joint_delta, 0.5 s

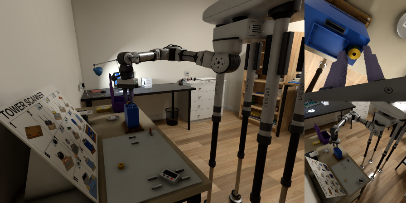R joints 78 100 -93 103 -81 86 164, 687 -220 960, -1 -1 -100, 65 -76 0, 27. Torso joints 668. Base. Camera 862 607 1160, -34 -91 -24, -93 36 -3

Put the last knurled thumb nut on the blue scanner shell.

R501506512501511505486507 B500500500
